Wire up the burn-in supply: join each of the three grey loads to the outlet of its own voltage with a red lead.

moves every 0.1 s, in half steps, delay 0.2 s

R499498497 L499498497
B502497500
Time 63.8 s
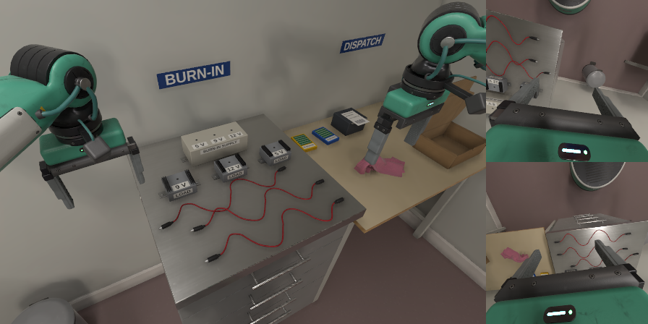C540 R573579356500600500414500448110e651520306 L440591336500600499414500449110e410555250

B507490499
B514480497
B521471496
B527462495
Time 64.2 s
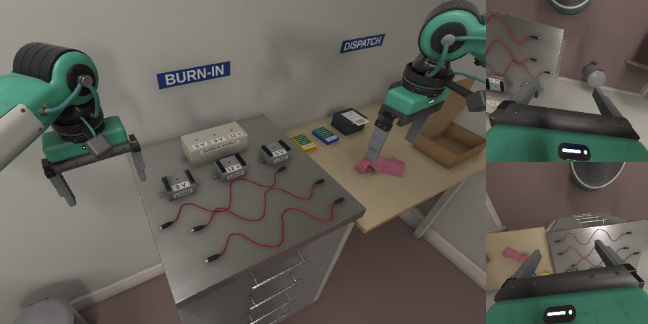C540 R576578362500600500414500449110e653520310 L442590342500600499414500449110e413555255

L505500503 B532456495
B536451494
B537448493
B537447493
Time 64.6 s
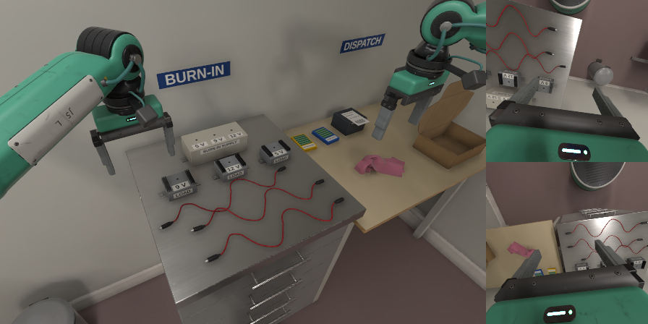C540 R587579382500600499413500450110e664520330 L453591364500600499413500450110e422555278

B537449494
B535452494
R497496494 B531456494
B526463495
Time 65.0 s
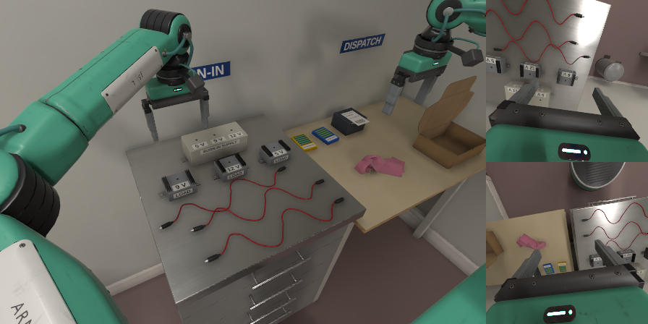C540 R603579409500600499412499452110e678520352 L469591394500600499412499452110e435555306

B521471497
B514481498
B507491499
hold
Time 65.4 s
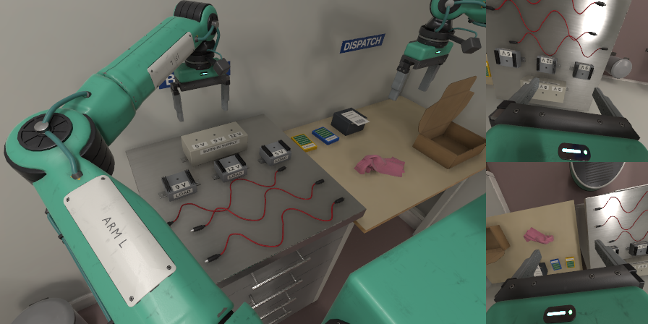C540 R610579420500600499412499453110e686520365 L476591407500600499412499453110e442555321

hold
hold
hold
hold
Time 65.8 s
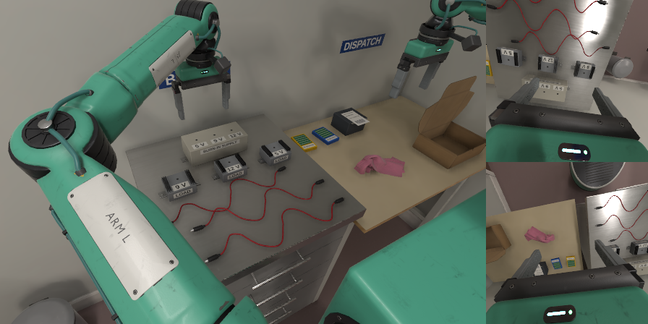C540 R610579420500600500412500453110e686520366 L476591406500600499412500453110e442555322

hold
hold
hold
hold
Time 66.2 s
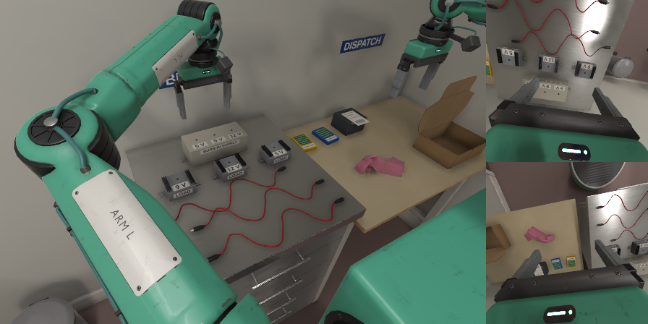C540 R610579421500600499412499453110e686520366 L476591407500600499412499453110e442555322

R530498496502504501460 L500504488502496501460
R565496495502508501460 L500512479502492501460
R598494493503512502460 L500518468503488502460
R616496489506516501460 L497522460507484504460
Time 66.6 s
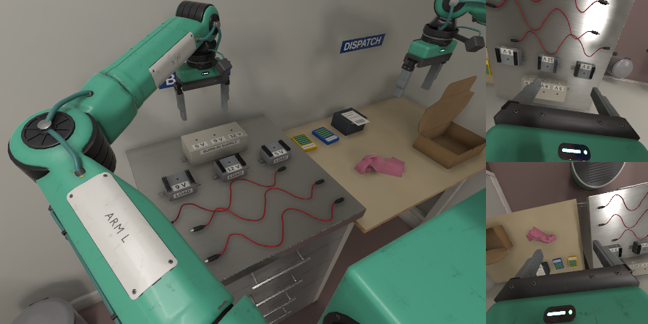C540 R617579420499600500410499455080e692525363 L476592405500600499413499450080e441556321

R597500490506516501460 L497522464507486504462
R561500493504512500500 L497516473503490502500
R539502496504510500500e525556496 L494514483502490501500
R532502495503510499500e522562501 L494514483502490501500
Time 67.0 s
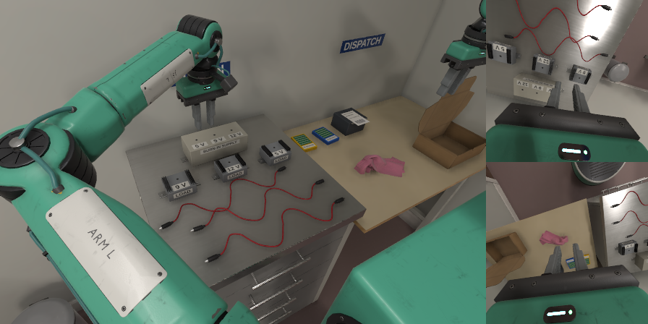C540 R637579419497600504406499465024e706543356 L476597398497600504418499442024e435558315

R536502493503510499500e519558499 L499512481503490502500
R539502492504510500500e516562500 L502510480503492502500
R537500491504510500500e513570505 L500508479503492502500
R536502493504510500500e511542492 L497512480503490502500
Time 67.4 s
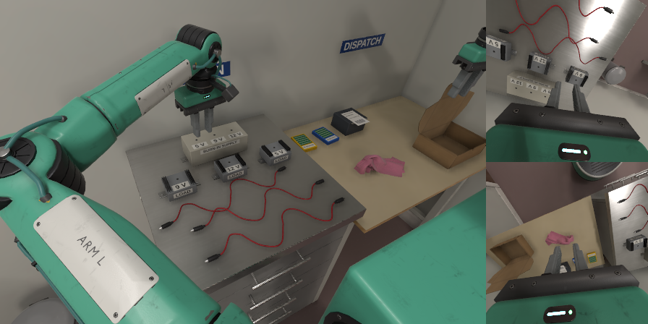C540 R645580419497600508404499473024e711557356 L475600395495600506423500436024e432559312

R543514489509522500500 L493528467506476506500
R553530483514538499500 L492546445510460510500
R545540477521550500500 L494554433515450515500
R504556477525558500500 L495562431513444518500
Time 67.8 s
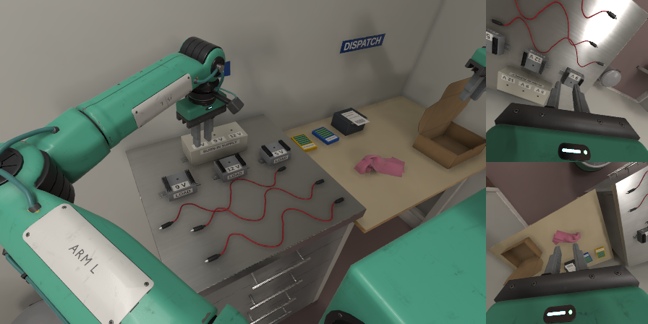C540 R653584418498599514401500489024e715555343 L475606388489599509436499423024e428561306

R458572481524562497500 L495568440511438522500
R418580487522560494500 L495566451508440523500
R406574489519552495500e476574622 L495556463505450519500
R427550491514534496500e476594613 L497534476502466513500
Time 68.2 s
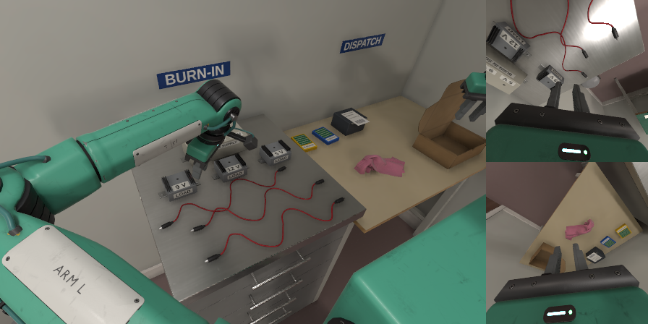C540 R644601413513594531407501538024e715551342 L473622374467594507479500402024e426565303

R455526491508520498500 L501516482501480507500
R467516489505514498500 L502508485500486504500
R469518490504512497500 L499510486501488503500
R466520495504512497500e458600568 L499512490501490503500e507498508
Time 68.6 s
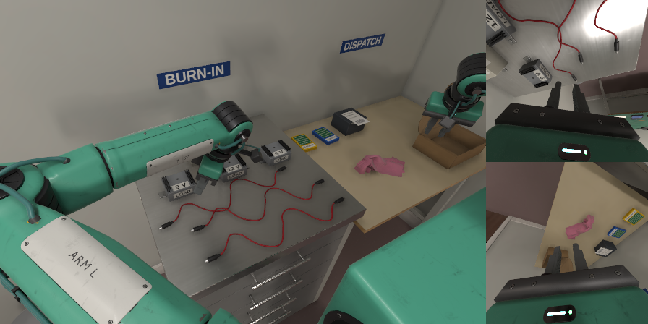C540 R635607412520592534414500551024e710570361 L474626371461592502493500400024e427567306

R465520497504512497500e455576560 L498514492500490504500e505490507
R464518494504512497500e460538551 L498512492500488504500e509490512
R465520492504512497500e466508545 L499512490500488504500e506490510
R464518494504510497500e468492542 L499510490500490504500e508492511
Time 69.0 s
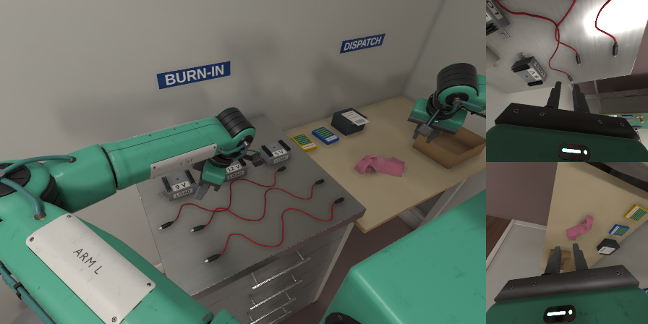C540 R627612412525591534420500559024e702585374 L473629370458591498503499400024e428565307

R463518493504510497500e465488542 L499510490500490504500e508494511
R463518496504510497500e463486541 L499510493500490504500
R463520496502510497500e461486542 L499510493501490503500
R464520494502510497500e460486539 L500512491501490503500e507496508
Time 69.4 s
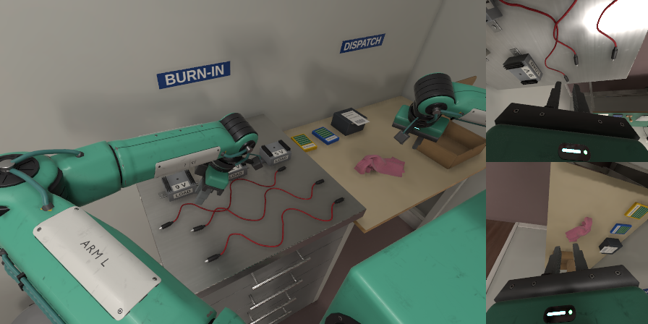C540 R619616411530589535424500566024e695583382 L473632368455589495510500401024e430564309

R451528493504514497500e444484551 L499516490500486504500e511486513
R417546493506522497500e399482579 L498526487500478509500e522486526
R388562492507526492500e357482597 L499534486499472511500e525484530
R376570493506528490500e333470590 L496538486497472510500e527494533
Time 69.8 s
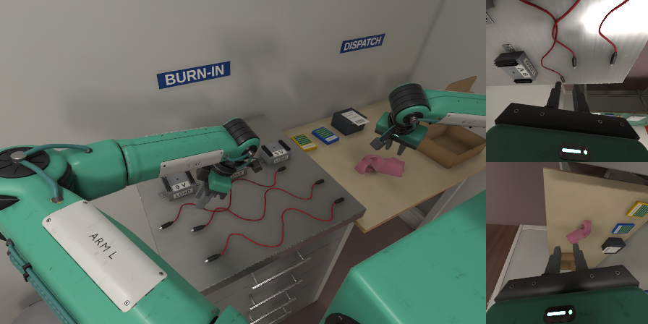C540 R605625411537587533434500575024e681579395 L473637366451586488524500403024e432562312

R376572493507526492500e325452572 L497538489497474510500e524510531
R379570492506524494500e321440551 L500538488495476509500
R389566493505518496500e328440530 L501534489497482505500
R408556497503510499500e364472514 L499528493501490503500
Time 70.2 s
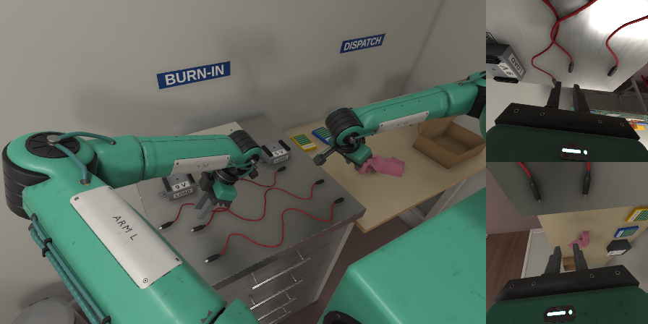C540 R581639410548583529448501585024e643570411 L473644365449583477540500408024e437563319

R430544498 L501524494
R454534497 L502516497500500500500
R471520498 L503508499
R488508498
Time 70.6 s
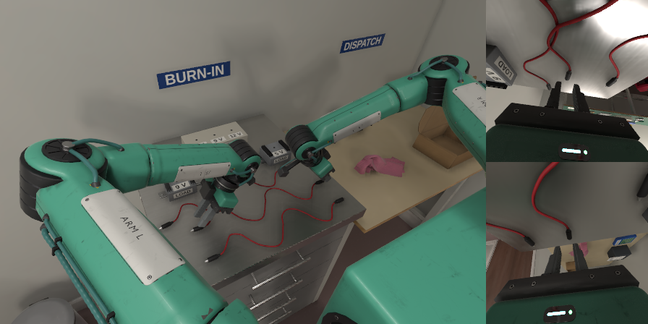C540 R565649410551582528452500588024e621568413 L472650364449582475544500410024e438566320

L501500498
hold
hold
hold
hold
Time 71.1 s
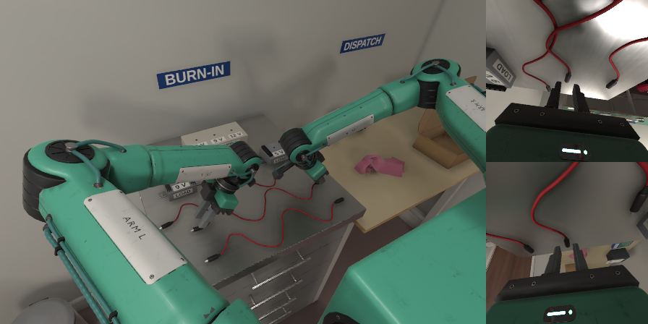C540 R563650410550582528452500588024e619569413 L473650364449582475544500410024e438567320

hold
R502496497 L502496497
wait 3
R507508504501504498500 L493514496499502502500
R514518508501508498500 L490528494
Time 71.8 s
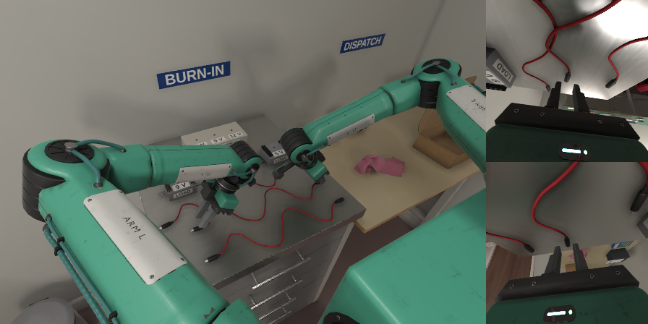C540 R563650410550582528452500588024e620569413 L473650364449582475544500410024e438567320

R510520506 L493528496500502500500
R504518500 L498520499
R501514498500500500500 L500514496
R501510498 L500510496
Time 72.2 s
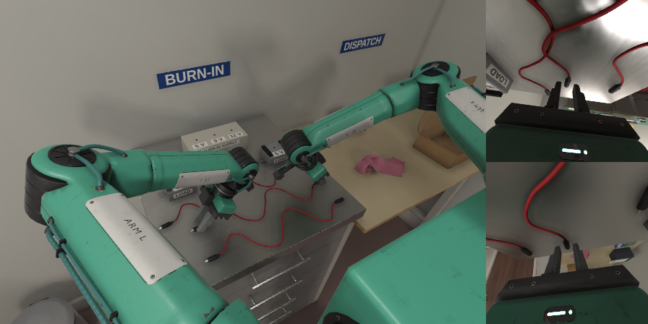C540 R565654411552582526455500589024e620572413 L471656364448582475543500410024e438570320

R501506498 L501508498
R501506498 L501508498
hold
hold
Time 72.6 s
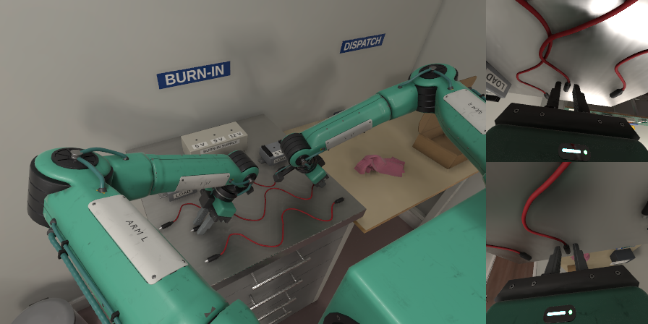C540 R565656411552582526455500589024e620572413 L471657363448582475543500410024e438571321

R501502498500500500495 L503502499500500500495
R501500498500500500476 L504498500501500498476
R501498498
hold
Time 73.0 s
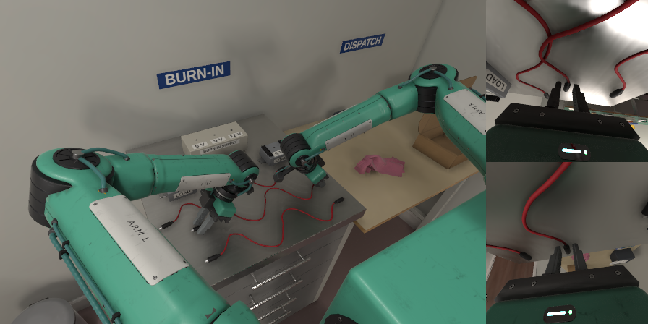C540 R565656411552581526455500589010e620572413 L472657363448582475543499410011e438571321

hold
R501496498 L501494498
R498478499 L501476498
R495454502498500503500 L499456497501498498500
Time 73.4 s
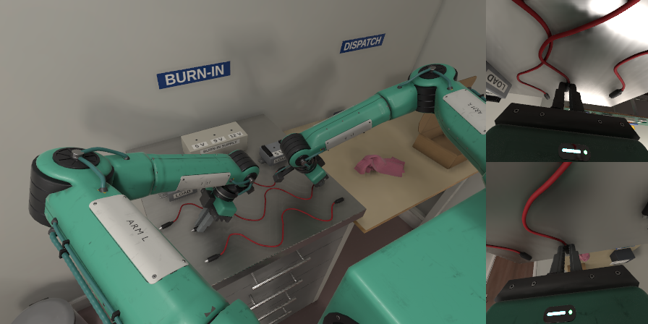C540 R565656411552581526455500589010e620572413 L472657364448582475543500410010e438570321

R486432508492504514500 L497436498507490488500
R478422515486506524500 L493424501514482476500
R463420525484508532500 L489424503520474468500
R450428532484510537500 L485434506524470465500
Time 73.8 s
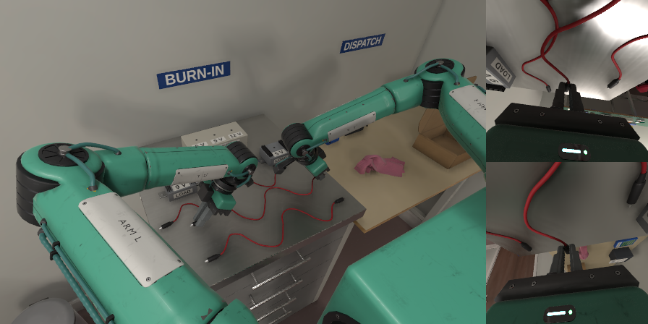C540 R563645413546586522457500590011e626566413 L471646364455586476547500412010e433564313

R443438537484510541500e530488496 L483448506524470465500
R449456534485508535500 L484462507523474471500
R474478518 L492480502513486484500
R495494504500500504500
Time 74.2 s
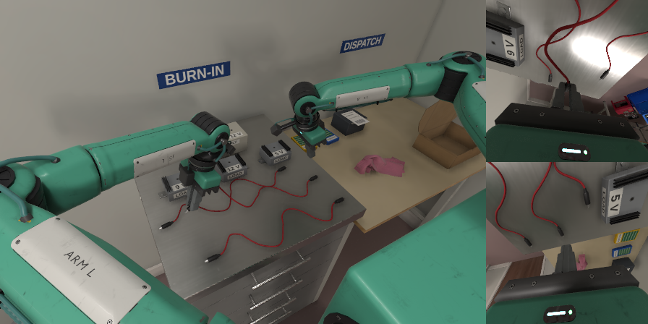C540 R552630420521597508463500593000e633563412 L468634366483597485565500424010e423563297

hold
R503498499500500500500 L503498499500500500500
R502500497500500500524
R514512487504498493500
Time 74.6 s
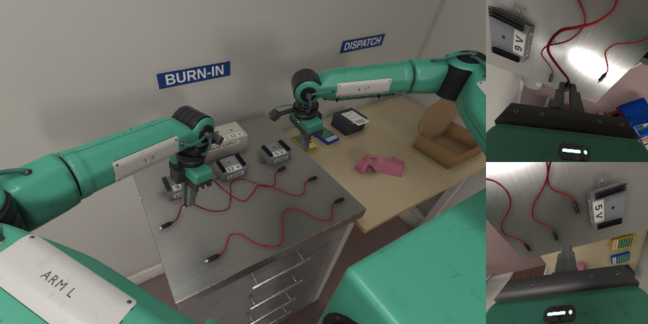C540 R550629422517598506463500593000e633563412 L467632366487598488568500427010e422563296

R529530477508494482500
R538550473513490468500
R539564471518486460500
R530566475519486462500
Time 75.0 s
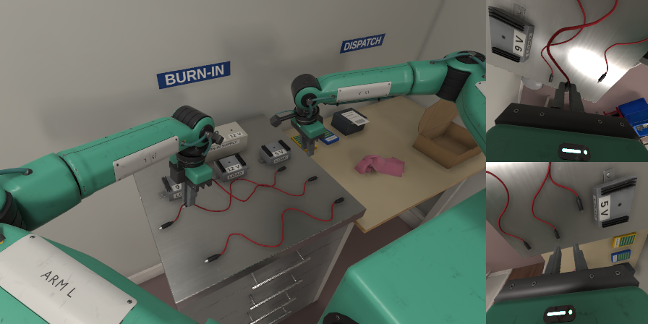C540 R554634419526596511461500592024e630564412 L467632366487598488568500427010e422563296

R520558484517490469500
R512546491512494479500
R506536494506496490500
R504520497
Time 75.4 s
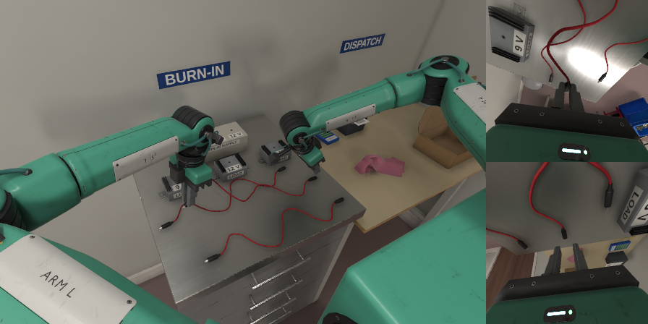C540 R560648415549583526453500588024e619569413 L467632366487598488568500427010e422563296

hold
R501500498500500500500
R501498498
hold
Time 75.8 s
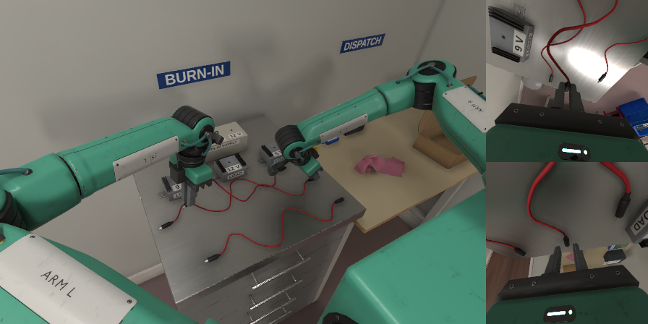C540 R560651415550582527452500588024e617570413 L467632366487598488568500427010e422563296

R501504498500504500500
R501514498501510498500
R500518500501510498500
R500516500 L501498498
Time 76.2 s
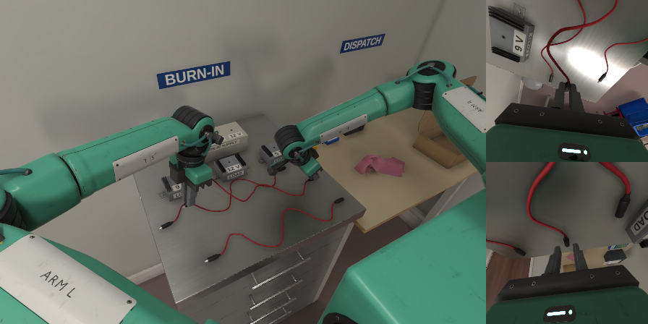C540 R560653415552582526455500589024e616571413 L467632366487598488568500427010e422563296

R501512498
R502510497
hold
hold
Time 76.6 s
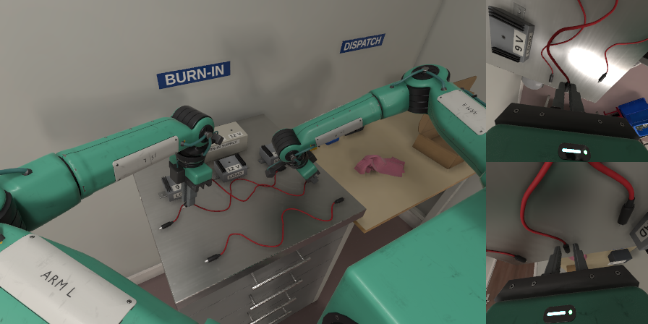C540 R560656415552581525457500590024e615573413 L467632366487598488568500427010e422563296

hold
R501504498499500502476
hold
hold
hold
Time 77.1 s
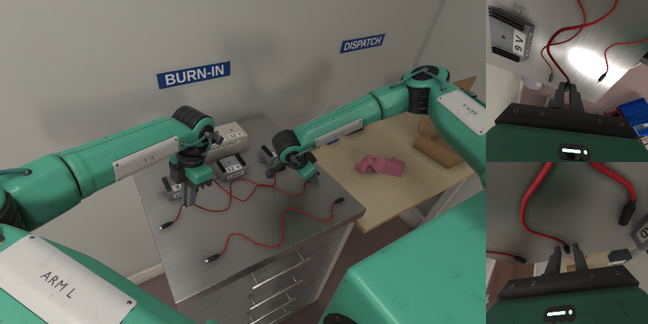C540 R560656415552582525457500590010e615573413 L467632366487598488568500427010e422563296

R501494498 L501498498501498498500
R500474500 L501496498505496496500
R495446504497500505500e510468499 L500494500508492493500
R486422508492504518500 L500490500514488487500
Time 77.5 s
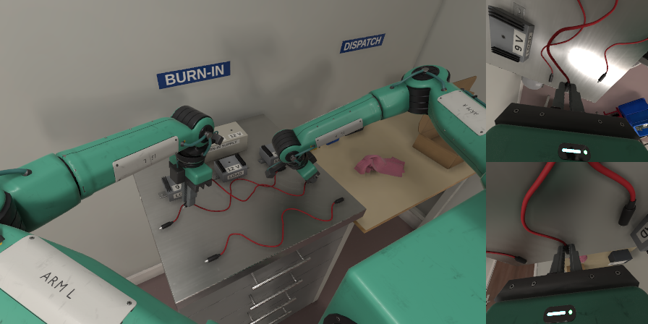C540 R559655415552582525457500590010e616572413 L467632366488599489569500427010e422564294

R474412518487508532500 L499490502519482483500
R461416529483508539500 L497492505525478480500
R447426537481508542500 L497496510528478479500
R438438541481510547500 L494498510528478479500
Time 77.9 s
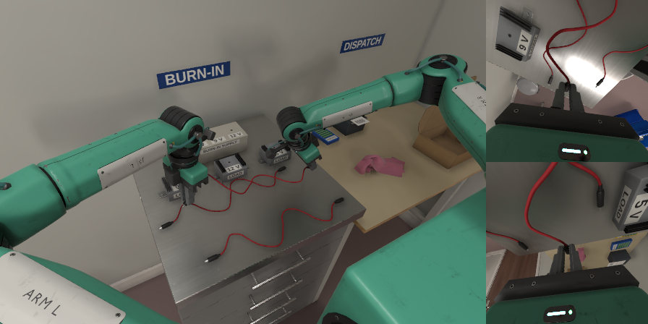C540 R555639418538591517460500592010e625564412 L467631367499600499576500435010e418566286

R435448544483510548500 L493498512527476481500
R433458543483510548500 L494500515528476483500
R430466544485510547500 L493500517529478484500
R427474544487510548500 L493502517531478485500
